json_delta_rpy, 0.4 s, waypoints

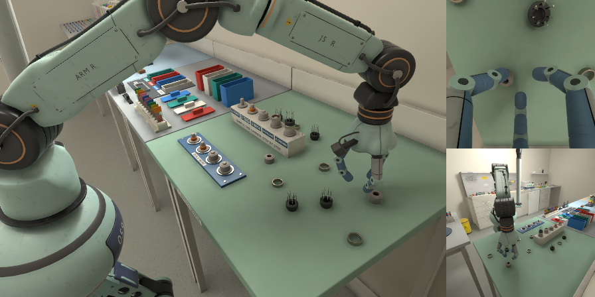R 621 -111 52, 0 1 -100, 22 97 1, 37, tips 0 -26 146, 23 13 146, -23 13 146. Base. Camera 259 -559 497, 13 83 -54, 97 -22 -11

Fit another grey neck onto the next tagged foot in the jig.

{"arm": {"position": {"x": 24.1, "y": -21.0, "z": -6.0}, "rotation": {"roll": -0.2, "pitch": -0.5, "yaw": 0.0}, "thumb": {"thumb_x": 0.0, "thumb_y": 0.2, "thumb_z": 0.0}, "index": {"index_x": 0.5, "index_y": 0.4, "index_z": 0.0}, "middle": {"middle_x": -0.1, "middle_y": 0.2, "middle_z": 0.0}}}
